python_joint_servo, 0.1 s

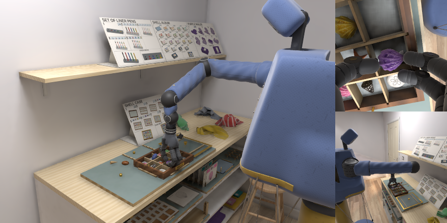R joints 89 25 -108 117 -74 -9 25, 594 -30 59, 0 1 -100, -91 41 0, 31, tips 0 -29 159, 15 27 161, -15 21 159. Torso joints 775. Base. Camera -80 1105 772, 50 -81 -30, -85 -53 3
arm.servo_j([1.553, 0.435, -1.884, 2.049, -1.287, -0.166, 0.444])
arm.gripper.move(0.031)
arm.move_thumb(0.000, -0.029, 0.159)
arm.move_index(0.015, 0.027, 0.161)
arm.move_middle(-0.015, 0.021, 0.159)
torso.move(0.775)
base.move(0.000, 0.000, 0.000)

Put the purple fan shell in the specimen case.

arm.gripper.move(0.033)
arm.move_thumb(0.000, -0.031, 0.159)
arm.move_index(0.015, 0.029, 0.161)
arm.move_middle(-0.015, 0.023, 0.159)
